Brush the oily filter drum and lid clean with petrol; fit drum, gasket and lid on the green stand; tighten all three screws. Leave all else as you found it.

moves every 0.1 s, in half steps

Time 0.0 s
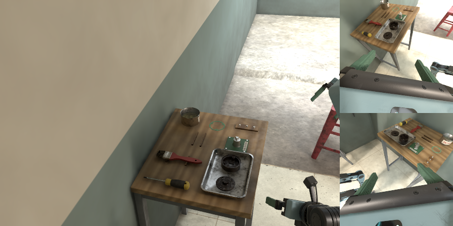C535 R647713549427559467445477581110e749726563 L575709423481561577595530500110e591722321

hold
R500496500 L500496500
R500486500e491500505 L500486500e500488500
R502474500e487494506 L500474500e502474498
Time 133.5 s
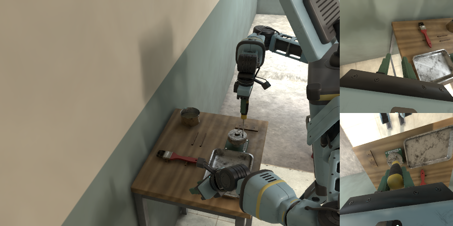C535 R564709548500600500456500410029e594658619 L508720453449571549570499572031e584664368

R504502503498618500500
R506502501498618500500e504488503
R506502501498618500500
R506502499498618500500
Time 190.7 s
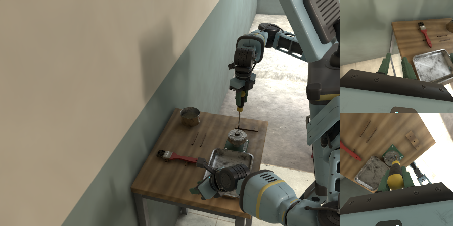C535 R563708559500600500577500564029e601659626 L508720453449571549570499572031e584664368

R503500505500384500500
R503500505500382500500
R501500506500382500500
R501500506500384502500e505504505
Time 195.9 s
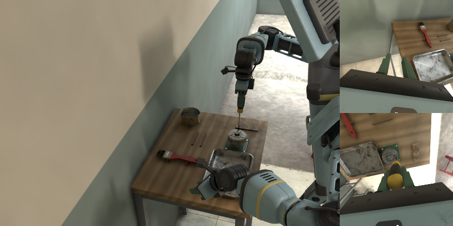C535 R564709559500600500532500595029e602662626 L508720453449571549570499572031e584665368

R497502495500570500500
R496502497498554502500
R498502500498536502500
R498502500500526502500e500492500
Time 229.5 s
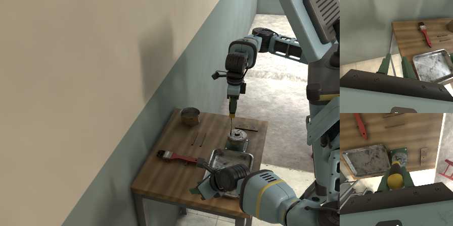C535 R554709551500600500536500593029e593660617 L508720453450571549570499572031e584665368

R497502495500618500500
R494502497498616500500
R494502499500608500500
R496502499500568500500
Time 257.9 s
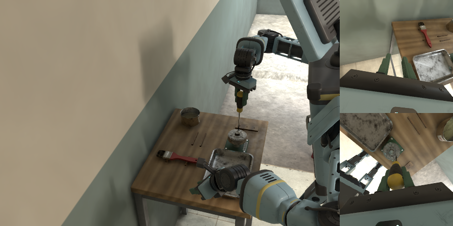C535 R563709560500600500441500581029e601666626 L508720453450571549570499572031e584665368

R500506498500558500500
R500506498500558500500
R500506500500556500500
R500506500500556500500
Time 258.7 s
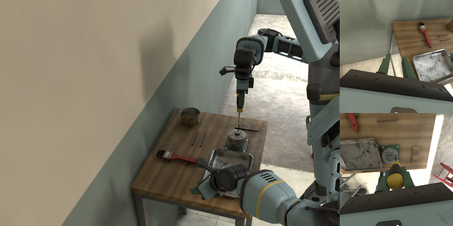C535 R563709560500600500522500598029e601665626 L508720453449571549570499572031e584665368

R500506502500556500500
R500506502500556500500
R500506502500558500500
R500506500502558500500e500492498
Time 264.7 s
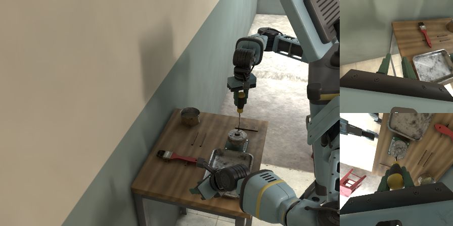C535 R562709560500600501402501479029e601664626 L508720453449571549570499572031e584665368

R500502500498558502500
R500502498498546502500
R498502498498532500500
R498502500498524500500
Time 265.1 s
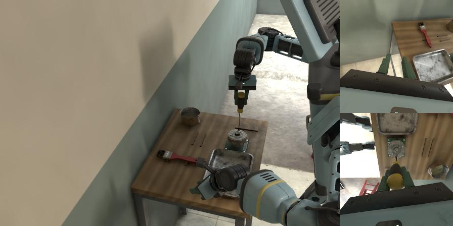C535 R563709560500600501401500511029e601664626 L508720453449571549570499572031e584665368

R498502500498522502500
R500502500498522502500
R498502500498522502500
R498502500498522502500
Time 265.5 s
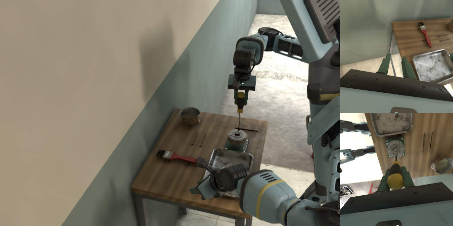C535 R563709560500600500403500524029e602664626 L508720453449571549570499572031e584665368

R498502498500524502500
R498502498500524502500
R498502500498524502500
R498502500498524502500
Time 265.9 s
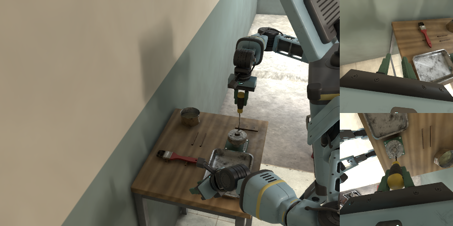C535 R563709560500600501407500537029e602664626 L508720453449571549570499572031e584665368

R498502500498522502500
R498502500498522502500
R498502500498524502500
R498502500498524502500e502494502
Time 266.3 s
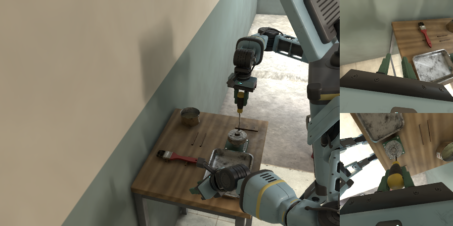C535 R563709560500600501414500551029e602664626 L508720453449571549570499572031e584665368

R498502500498524502500
R498502500500524502500
R498502500500524502500
R498502500498524502500
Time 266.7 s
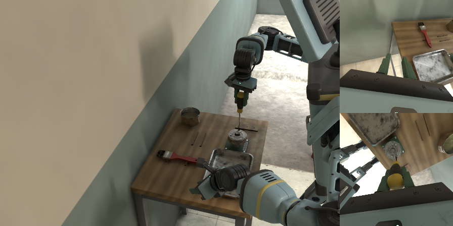C535 R563709560501600501422500562029e601663626 L508720453449571549570499572031e584664368

R498502500498526502500
R498502500500526502500
R498502500500524502500
R500500500500496500500
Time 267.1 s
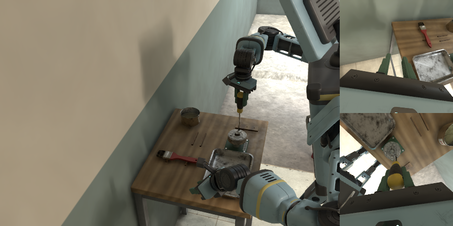C535 R563709560501600501431500572029e601663626 L508720453449571549570499572031e584664368

hold
R500500500500496500500
hold
hold
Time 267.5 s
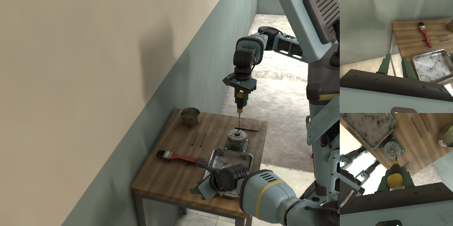C535 R563709560501600501429500570029e601663626 L508720453449571549570499572031e584664368

R500490500
R500480500 L502500502500498498500
R500478500 L506494513503490490500
R500484500500496502500 L512488526507478481503
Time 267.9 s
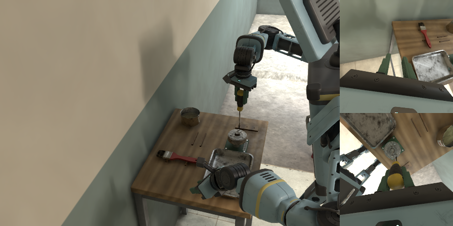C535 R563707560501600501429500570029e601661626 L508720454450571549568498573031e583666368

R501492496499478508500 L518484541510466471500
R503498490500458514500 L523480554514458462506
R504504488499444518500 L526476558516454458500
R504506486499438522500 L526476558516452458503
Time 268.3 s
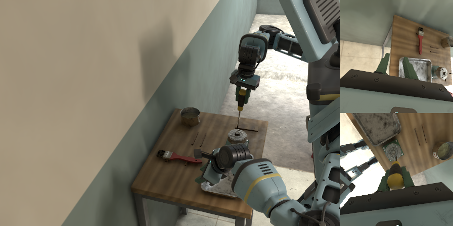C535 R563706559491600499413493548029e603662627 L513715465456579542539475588037e574680374

R500506486497438522500 L528476559514452458500
R494506483499438520500e514508512 L528476560514454458500
R487504480499438522500e513508510 L528476562514454458500
R483502477499438522500e511512510 L529478563512454457504
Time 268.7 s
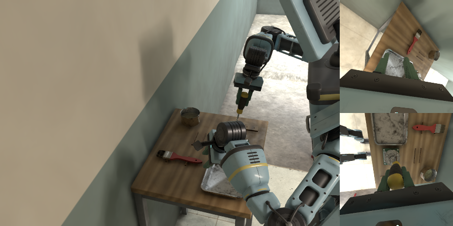C535 R562707555477597490403478504029e606664630 L519709478468587538496459591040e559691389

R479502477499436522500e509516507 L531478567512454457500
R475502476499436522500e507516505 L530476571514454458500
R469500473499438522500e504516503 L532476575514454456500
R464500471499438522500e498516498 L533478577514454456500e461504575
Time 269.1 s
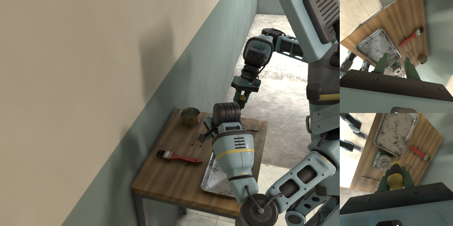C535 R558707550470593478413464466029e607668631 L525705491482590538458457580044e548696407

R458500468499436522500 L535478582514456456500e465488564
R454502467499436522500 L535478584514456456500e469488562
R452502465499438522500 L532478585514456456500
R452502465499440522500 L532478585514456458500
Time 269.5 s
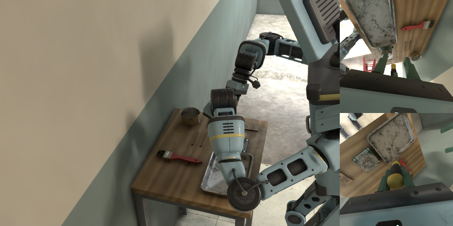C535 R549708543469588463445452432029e604672629 L532700508498589545423470556044e541694422

R458500472499450518500 L528480571513464463500
R469502479498462514500 L521486551510474473500
R484500488499478508500 L512492528506484485500
R495500493499490504500 L504496513503494494500
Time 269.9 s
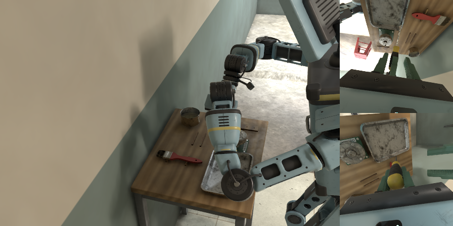C535 R540708537474584452477446419029e601674625 L538696523508585553406488533044e539696432

hold
hold
hold
hold
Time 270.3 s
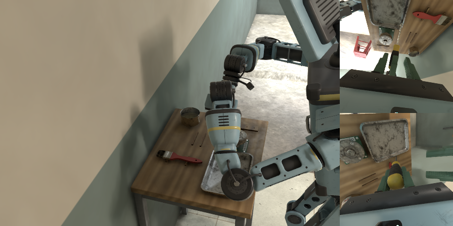C535 R540708537474583451479446419029e600675625 L538696523508584553406488533044e539696432

hold
L503516508
L503534519500500500497
L506550531
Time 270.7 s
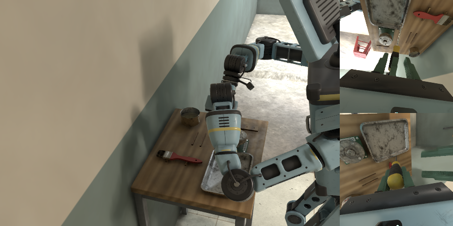C535 R540708537474583452479446419029e600675625 L538700525508584553406488533041e540698433

L505560537
L505556535
L504548529500500500497
L503534521
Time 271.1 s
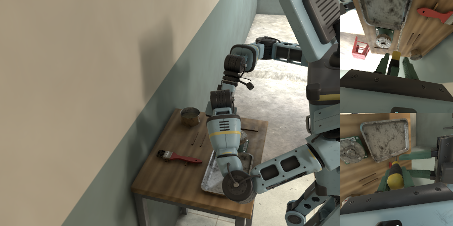C535 R540708537474583452479446419029e600675625 L539711532508584553406488533038e542704437

L502524514
L501512506
hold
hold
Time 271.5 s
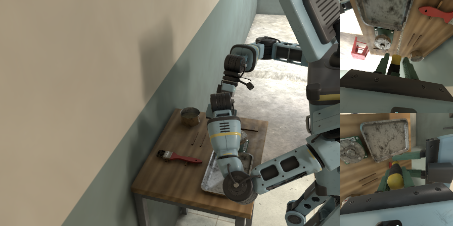C535 R540708537474583452479446419029e600675625 L539714534508584553406488533038e543705438

L500498500500500500462
hold
hold
hold
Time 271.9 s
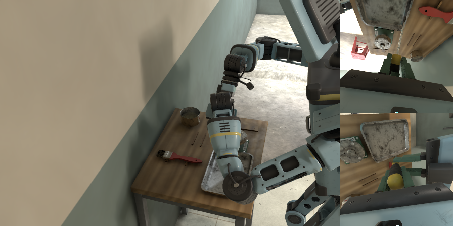C535 R540708537474583451479446419029e600675625 L539714534508584553406489533027e543705438

hold
hold
R500500500500500500521
hold
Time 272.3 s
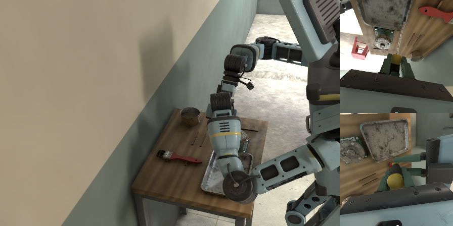C535 R540708537474583451479446419037e600675625 L539714534508584553406489533026e543705438

hold
L500500500
hold
hold
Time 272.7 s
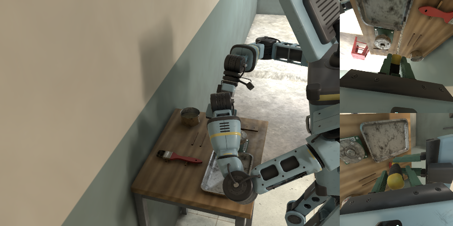C535 R540708537474583451479446419050e600675625 L539714534508584553406488533026e543705438

R510472518
R519442535
R522428542
R524432542500502500500 L496500497500502502500
